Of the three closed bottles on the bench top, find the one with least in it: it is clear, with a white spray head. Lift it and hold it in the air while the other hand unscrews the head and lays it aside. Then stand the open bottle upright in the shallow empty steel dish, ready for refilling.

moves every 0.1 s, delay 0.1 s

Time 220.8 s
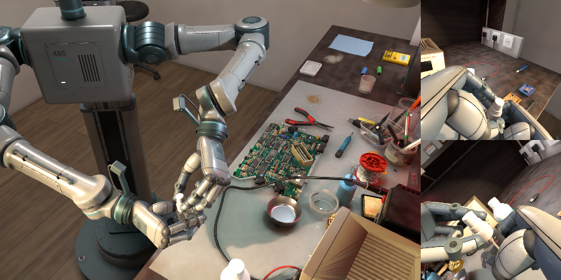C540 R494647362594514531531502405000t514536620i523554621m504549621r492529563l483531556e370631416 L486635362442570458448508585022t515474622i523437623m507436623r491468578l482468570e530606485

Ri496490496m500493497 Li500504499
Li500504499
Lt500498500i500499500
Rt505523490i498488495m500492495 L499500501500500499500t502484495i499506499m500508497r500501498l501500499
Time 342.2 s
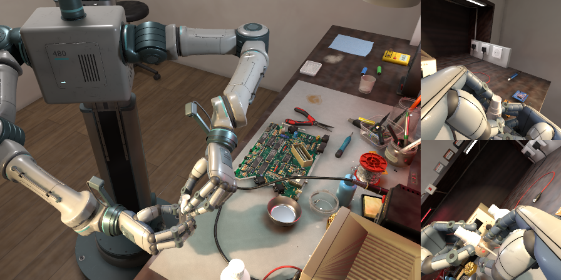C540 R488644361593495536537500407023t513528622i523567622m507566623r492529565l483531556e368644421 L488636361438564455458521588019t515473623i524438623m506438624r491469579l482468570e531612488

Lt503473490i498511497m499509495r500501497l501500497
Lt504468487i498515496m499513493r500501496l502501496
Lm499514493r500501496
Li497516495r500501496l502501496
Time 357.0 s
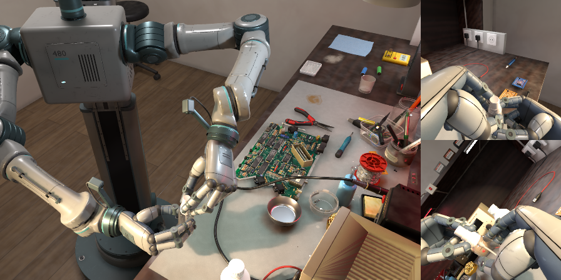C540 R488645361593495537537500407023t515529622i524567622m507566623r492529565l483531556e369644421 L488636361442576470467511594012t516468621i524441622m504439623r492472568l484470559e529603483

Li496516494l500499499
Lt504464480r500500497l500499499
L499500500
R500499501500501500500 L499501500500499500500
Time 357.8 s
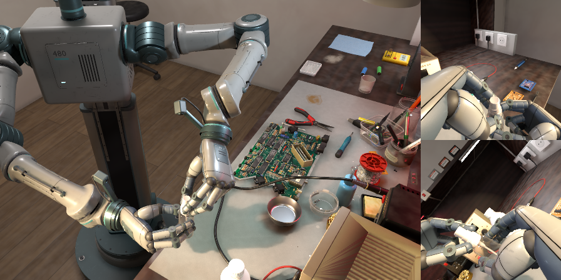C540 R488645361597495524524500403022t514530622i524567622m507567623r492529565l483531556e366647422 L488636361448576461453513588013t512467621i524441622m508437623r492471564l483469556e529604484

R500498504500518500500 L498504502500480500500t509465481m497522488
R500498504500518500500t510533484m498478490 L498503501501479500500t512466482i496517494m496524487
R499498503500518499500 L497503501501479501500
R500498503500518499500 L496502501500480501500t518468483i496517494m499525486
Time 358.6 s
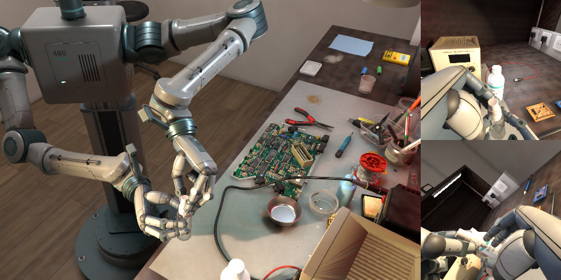C540 R488645361595495468468500405020t513532621i523567622m504568623r492529565l483531556e375664437 L486637362475576441411505545007t504462618i524441622m507439623r492471564l483469556e523588473

R503498503500511500500t510530485i498480494 L499501500501488503500
Rt508529486m501482491
Lt513470485i498521493m502511494
Rt505528486m501484493
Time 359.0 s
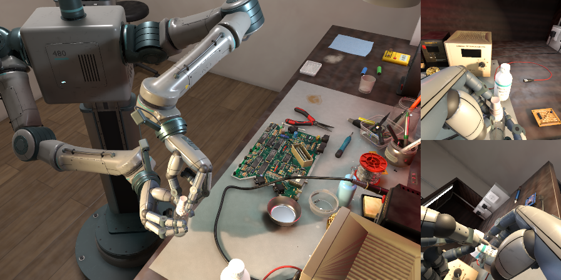C540 R488645361591495459459500409016t517534620i524565622m505564622r492529565l483531556e378663437 L486637362479577439407502536005t504462618i523440622m502445620r492471564l483469556e521585471

Rt504526487i497483494m500485493 Lt510478490i498515495m503508496
Rt503524489i498485495m499486493 L501502498499499499500t503492497i496504499m500502499
Rt503522491i498486496m499486494 Lt500501500i497496501m498499500r500500501
Rt504520492i499487497m500488495 Lt501503500i499495501m498497500r500501500
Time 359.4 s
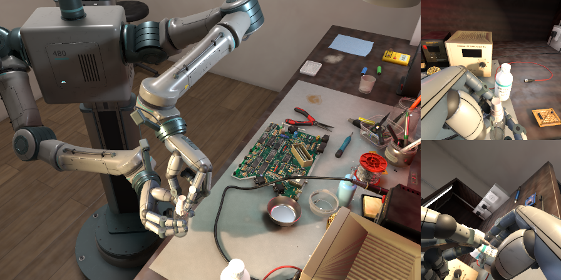C540 R488645361591495458458500409015t516534621i524565622m505564622r492529565l483531556e379663437 L486637362479577439407503535007t503464618i524441622m504443621r492471564l483469556e521585470

Ri498488497m501490496 Lt501504500i499493501m498496500r500500499
Rt503519492 Lt506514502i500486500m499485501r499499504l500500506
Rt501519493 Lt509516504i500485500m501487502r499499506l500500508
Rt500518493m500491496 Lt511516505i500492500m502490502l499499510
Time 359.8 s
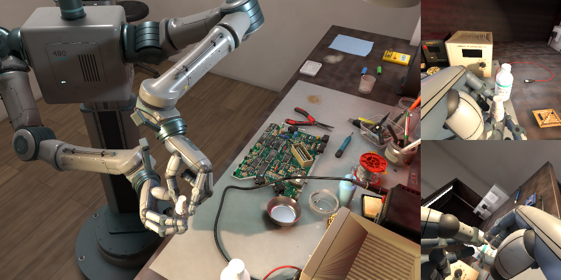C540 R488644361591495459459500409015t518533621i523565622m506562621r492529565l483531556e378663437 L486638362480577439406503535024t506471618i523430624m501434621r492471567l483469559e521585470

R500501500500500500500t500520493i499486496m499490497 Lt508507503i500500499m504496501r500500506l500499505
Rm499491497 Lt503499501r500500505l500498504
Rt500521492i499488497 Lm503499500r500499503l500499502
Lr500499502l500499502
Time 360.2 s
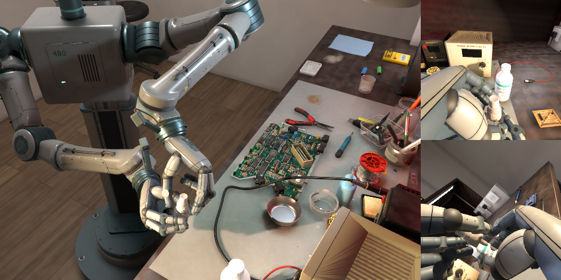C540 R488644362591495459459500409015t517532621i524563622m505561621r492529565l483531556e378663437 L486638362480576439406503535038t516481622i523427623m505428623r492471575l482468566e521585470

Lr500499502l500500502
L500498500t500499500r500499502l500500504
L500496500
hold
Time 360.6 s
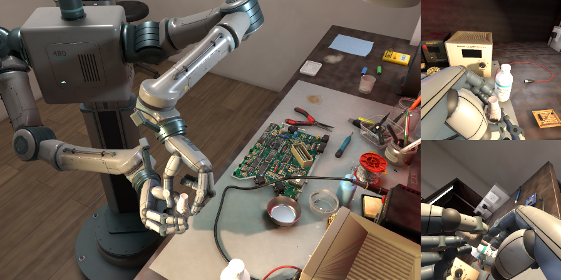C540 R488644361591495459459500409015t516532621i524563622m505561622r492529565l483531556e378663437 L486637362480576439406503535036t515479622i523427623m506427623r492469578l482468570e521585470

hold
hold
Rm501493497 L501501501497500503500t500496499i500501500m500502500
L500502502495501505500t501487497i500505499m500506498r500501497l501500498
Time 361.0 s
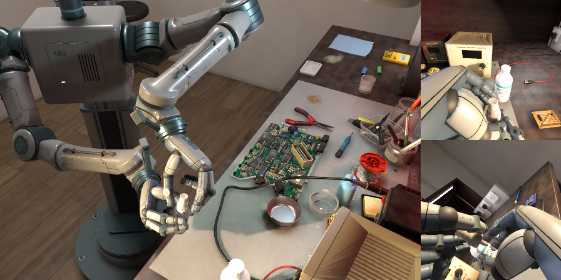C540 R488644361591495459459500409015t516532621i524563622m505561622r492529565l483531556e378663437 L486637362478575437406502535035t515478622i523427623m506428623r492469578l482468570e521586471

L500503503494502505500t500495499i500502500m500502500r500500499l501500500
L500503503494502505500t501487496i500507499m500507498r500501497l501501498
L500502502494501505500t499504501i500499500m500498501r500499501l500500502
L500501501495501504500t499505502
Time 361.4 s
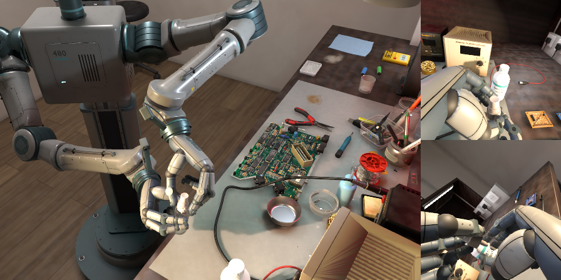C540 R488644362591495459459500409015t515532621i525563622m506561622r492529565l483531556e379663437 L485637363471567432407498537022t516470620i523433622m506433622r492469577l482468569e525592475

L500501501t498508502i500497501
Lt499504501
L500500500t500501500
Lt500499500
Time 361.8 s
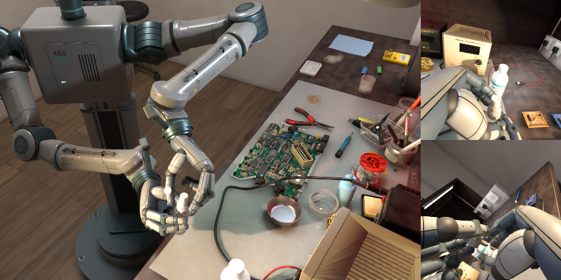C540 R488644361591495459459500409015t515532621i525563622m506561622r492529565l483531556e378663437 L485638363470565430407497538032t515477622i523429623m506430623r492468578l482468570e526593476

Lt500493500i500507500m500505500
Lt500494500
Lt500494500i500508500m500505500
Lt500495500i500507499m500505500
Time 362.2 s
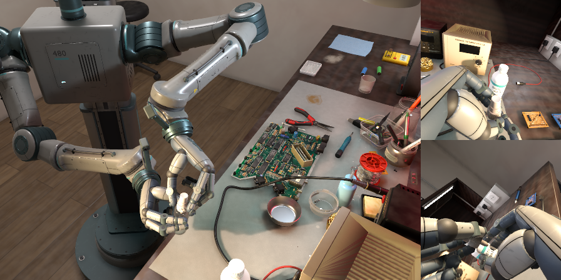C540 R488644361591495459459500409015t515532621i525563622m506561622r492529565l483531556e378663437 L486637363470565431408497538022t515472622i523435623m506434623r492468578l482468570e526593476

Lt500500499i500506499m500505500
Lt500500499i500501500m500505500
Lt501493498i500503500m500502499
Lt502481494i499507498m499505497r500501496l501500498
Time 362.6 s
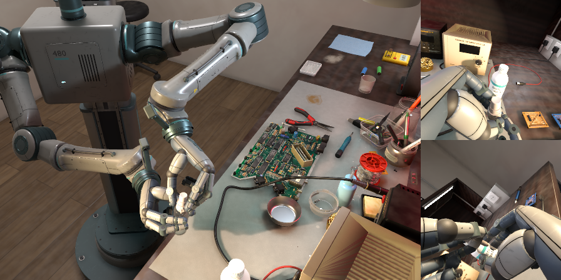C540 R488644361591495459459500409014t515533621i525563622m506562622r492529565l483531556e378663437 L486637363470565431407497538019t515472622i524438623m507438623r492468578l482468570e526593476

Lt503472490i498512497m499509495l502501496
Lt502478492i498510497m499508496r500501496
Lt502480493r500501496l502501496
Lm500509497r500501496l501501496
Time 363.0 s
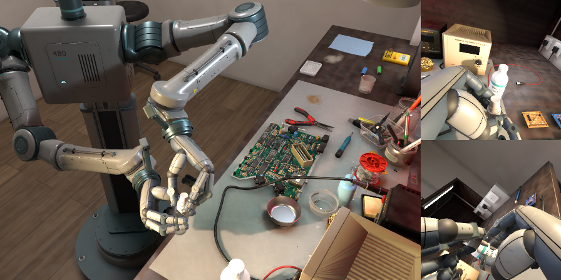C540 R488644361591495459459500409015t515532621i525563622m506562622r492529565l483531556e379663437 L485637363469565431408497538016t514469622i524439623m506437622r492469575l483469567e526593476

Lr500501496l501501496
Lt503480493r500501496l501501496
Lr500501496l501500496
hold
Lr500501496
Lr500501496l500499498
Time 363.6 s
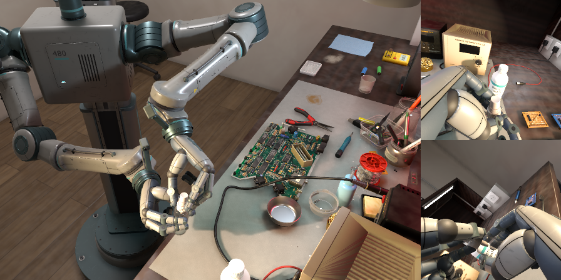C540 R488644361591495459459500409015t515533621i525563622m506562622r492529565l483531556e378663437 L486637363469565431408497538016t515469622i524439623m506438623r492471567l483470559e526593476

hold
Rt502516495i498492498m499494498 Lr499500496
Rt501506498i499497499m500498499r500500499l500500501
Rt500499500i500501500m500501500r500500501l500500501
Rt500497500i501503500m501503500r499500500l501500500
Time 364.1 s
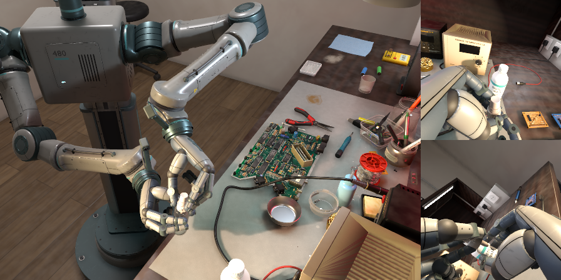C540 R488644361591495459459500409016t515532622i524563622m506562622r492529565l483531557e378663437 L486637363469565431408497538016t515469622i524439623m506438623r492472565l483469557e526593476

Rt500496500i501505500m500505500r500500499l501500500
Rt500487500i500514501m500513500r500500503l500499505
Rl500499507
Rt500492500i499507500r499502509l499501507
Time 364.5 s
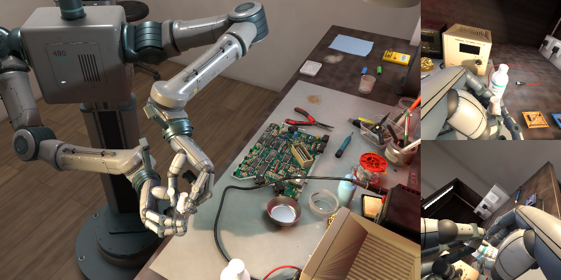C540 R488644361591495459459500409038t515521622i525575623m506574622r492529568l483530560e378663437 L486638363470565431407497538016t515469622i524439623m506438623r492471565l483469557e526593476

Ri499501500l500501505
Rr499502506
Rl500500505
Rr500501503l500501506
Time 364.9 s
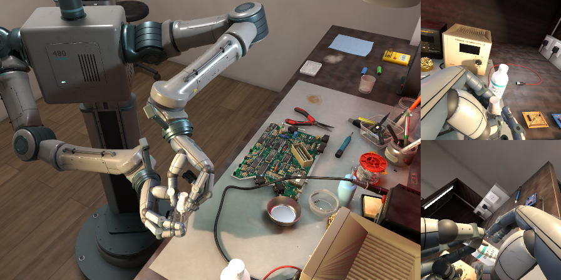C540 R488644362591495459459500409043t515518622i524577623m506577622r491531576l483531565e378663437 L486638363470565431407497538016t514469622i524439623m506438623r492471565l483469557e526593476

hold
hold
R500500500500499500500l500501502 L500500500500501500500
R500500499500494501500 L501500499500506499500
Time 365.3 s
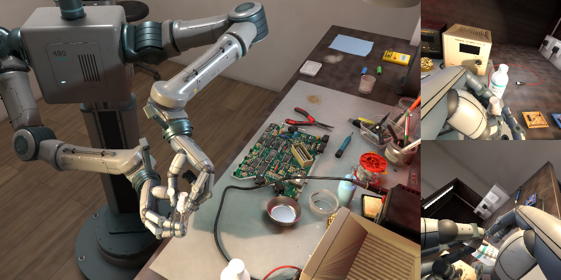C540 R488644362591495459459500409043t515518622i524576623m506577622r491532578l482532570e378663437 L486638363469565431408497538016t514470622i524439622m506437623r492471565l483469557e526594476

R500500498500488501500 L503499498500512498500
R500499498500485502500 L503499497500515498500
R499499499500484502500l500500501 L503499497499516498500
R499499498500484502500 L503499498499515497500
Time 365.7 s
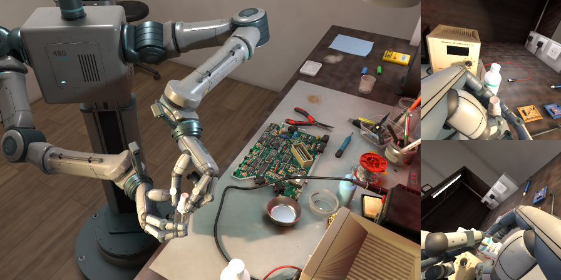C540 R488644362597497475475499403043t515519622i524576623m506577622r491532578l482532570e373662434 L486637362459566437416500554016t514470622i524440622m506438623r492471565l483469557e528598480

R499499497500484502500 L503500498500515497500
R499499497500485502500 L503499497500515498500
R499499497500485502500 L503499497500516498500
R500499497500484502500 L503499497500516497500
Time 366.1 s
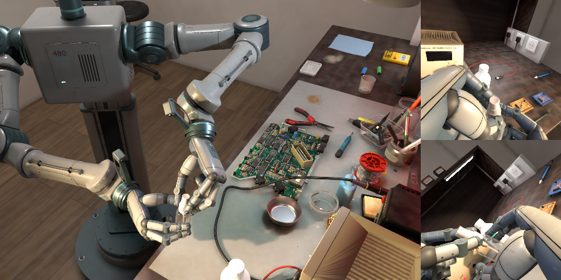C540 R488644362600500501501499400043t515519622i524576623m506577622r491532578l482532570e364653425 L487637361447568449433504574016t514470622i524440622m506438623r492471565l483469557e530605485

R500499497499484502500 L502499497499515497500
R499498496499485502500 L502499498499515498500
R499498496500485502500 L502499498500515498500
R500499496500485502500 L502499497500515497500t504479492i498510497m500509496r500500498l501500500
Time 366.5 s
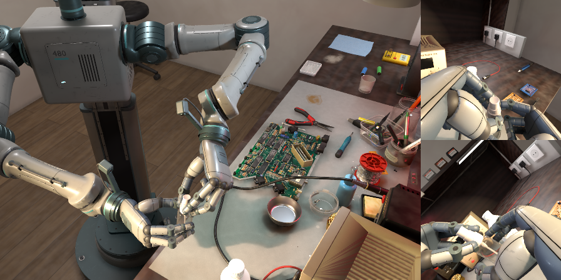C540 R488644361597503525525499403043t515519622i524576623m506577622r491532578l482532570e363641418 L488636361440570461451507587016t514470622i524440622m506438623r492471565l483469557e530605485

R500499496500486502500 L502498497499515497500
R500500498500491502500 L501499499499509499500
R500500500 Lt502480492
hold
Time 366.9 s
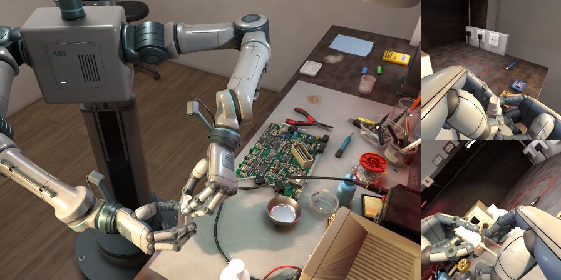C540 R487644360593505537537500407043t515519622i524576623m506577622r491532578l482532570e366635417 L488636360437571468463509593016t515470622i523439622m507438622r492472564l483469557e529604483

hold
hold
Rt500503500i500497500m500497500 L499500499503500497500
R499500501t501507499m500498500r500499499l501500500 L499499499505500494500
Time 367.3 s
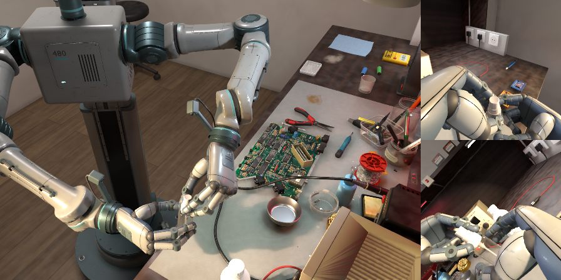C540 R487644360593505537537500407042t515519622i524576623m506576622r491532578l482532570e366635417 L488636360438572469463508593016t515469622i523439622m507438622r492472564l483469557e529603482

Rt500503500m500497500 L499498499504500494500
R499500501t501508499i499496500m500497500r500499498l500500499 L499499500504500495500
Rt500498501i499500500m500501501r500500499l500501501 L500500500502500497500
Rt501508499i500495500m500497500r500500498l500500499
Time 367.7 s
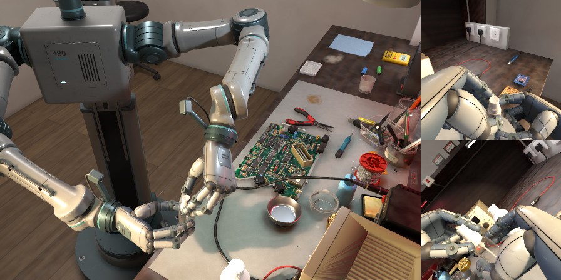C540 R487644361593505537537500407032t515525621i523572623m506573622r491531577l482532569e365635417 L488636360444578473464506593016t515469622i523439622m507438622r492472564l483469557e528598481

Rt500496501i501502500m500501501r500500501l500501501
hold
Rm500501500r500500501
Ri500501500 Lt502481493
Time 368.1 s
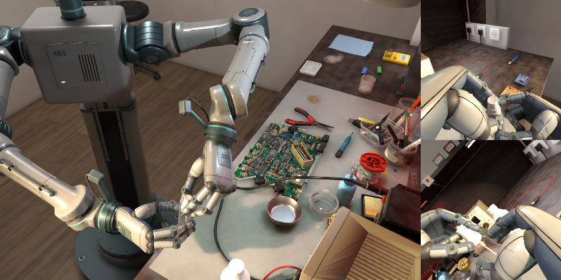C540 R487644361593505537537500407035t515523622i524573623m506574623r491531578l482533570e365635417 L488636360444578473464506593015t515469622i523440622m507437623r492472564l483469557e528599481

hold
R499500500 Lt502484495i499509498m499508497
R497500499 Lt501486495i499508498m499507497
R496500498 Lt501487496i499507498m500506497
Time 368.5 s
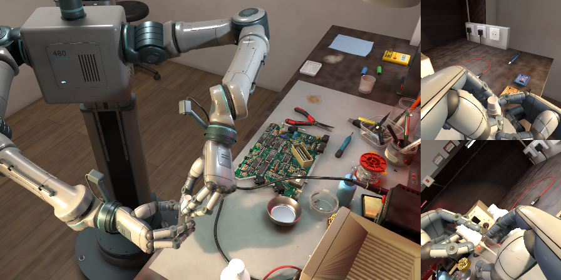C540 R486644361593505537537500407037t515522622i524574623m506573623r491531579l482533570e365635417 L488636360444578473464506593016t515469622i524439622m506437623r492472564l483469557e528599481

Lt501488496i499506498
Li499505499m500505498
Lt501488497
Lt501489497
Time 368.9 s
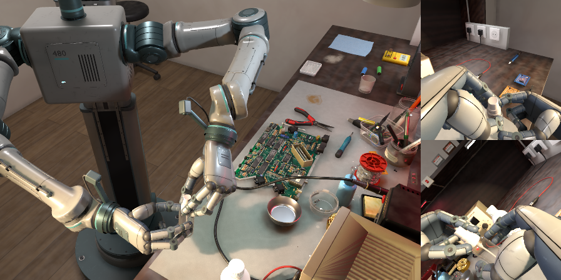C540 R486644360593505537537500407037t515522622i524574623m506573623r491531579l482533570e364635417 L488636360444578473464506593016t514470622i524440622m506437622r492472564l483469557e528599481

Lm500505499
Rt500504500i500496500m500497500 Lm500504499
R501500500t500506500i500495500m500495500 Lt502489497i499504499
R502500500i500495500
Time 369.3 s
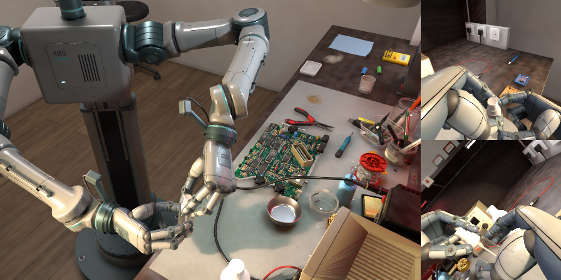C540 R486644360593505537537500407034t515523622i524572623m506572623r491531579l482533570e364635417 L488636360444578473464506593017t514470622i524440622m506437623r492472564l483469557e528599481

Rt500505500i500495500m500495500
Rt500503499i500498500m500499500
Rt501515495i499493498m500493497r500499497l501499498
Rt502526490i498487497m500488495r500499496l501499496
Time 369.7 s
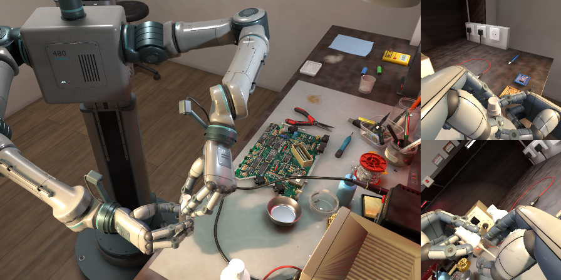C540 R486644360593505537537500407028t515526622i524569623m506570623r491531579l482533570e365635417 L488636360444578473464506593017t515470622i524439622m506437623r492472564l483469557e528599481

Rt503530487i498484496m499484494r500499496l502499496
Ri498484496r500499496l502500496
Ri498483496m499484494r500499496l502500496
Rr500499496l501499496
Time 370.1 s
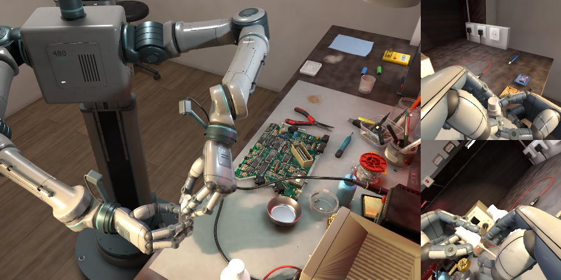C540 R486644360593505537537500407024t515529621i524568623m506569623r492530574l483532564e365635417 L488636360444578473464506593017t515470622i524439623m506437623r492472564l483469557e528599481

Rr500499496l501499496
Rr500499496l500499496
Lt500491497i499504499
Rr500499496l500500497 Lt500496499i500502500m500501500r500500499
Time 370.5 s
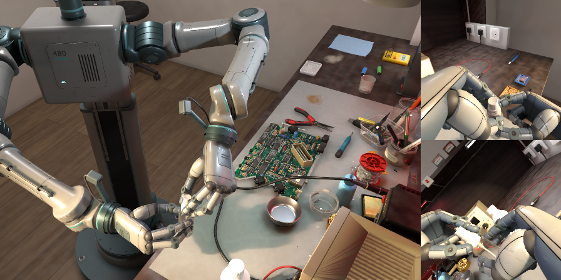C540 R486644360593505537537500407024t515529621i524568623m506568623r492529569l483531559e365635417 L488636360444578473464506593017t515470622i524439623m506437623r492472564l483469557e528599481

Rr500499496 Lt500501500i500499500m500499500r500500499l501500500
Lt500503500i500497501m500497500r499500500l499500500
Rr500500497 Lt500505500i500495501m500495500r499500500l499500500
Lt500506499i500490500m500492500r500500503l500501504
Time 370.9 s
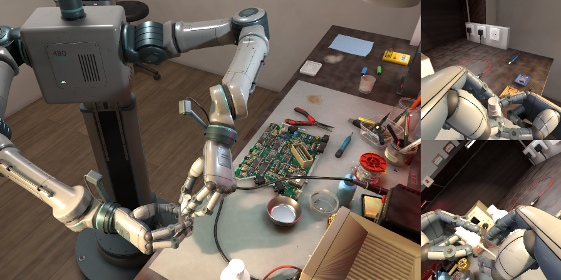C540 R486644360593505537537500407024t515529621i524568623m506569623r492528566l483531557e365635417 L488636360444578473464506593022t515473623i524437623m506435623r492472564l482469556e528599481

Lt500503499i500492500m500495500r500498506l500500508
Li500495500r500498509l501500508
Lt500499500i500500499r500499505l500498508
Lt500499500r500499503
